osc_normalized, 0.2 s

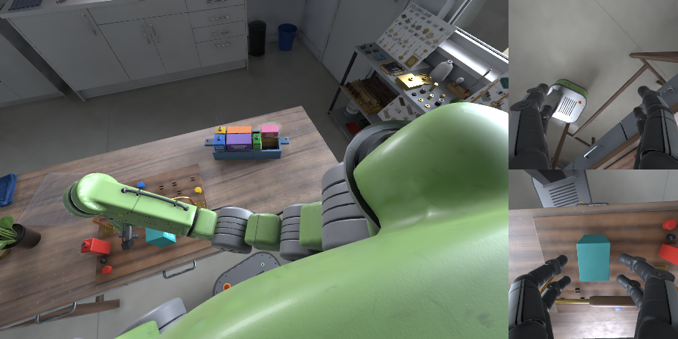R 387 178 153, 0 0 -100, 22 98 0, 75, tips 18 -45 147, 18 45 146, -18 45 147, -18 -45 147. L 63 598 124, 0 0 -100, 89 45 0, 126, tips 18 74 147, 18 -74 147, -18 -74 147, -18 74 147. Base. Head -30 60. Camera 89 -30 778, 43 -25 -87, -50 -87 0

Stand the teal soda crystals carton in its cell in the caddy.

[0.003, 0.002, -0.054, 0.011, -0.006, -0.001, -0.19, 0.000, 0.000, 0.000, 0.000, 0.000, 0.000, 0.000, 0.000, 0.000, 0.000, 0.000, 0.000, 0.000, 0.000, 0.000, 0.000, 0.000, 0.000, -1.00, 0.000, 0.000, 0.000, 0.000, 0.000, 0.000, 0.000, 0.000, 0.000, 0.000, 0.000, 0.000, 0.000, 0.000, 0.000, 0.000, 0.000]
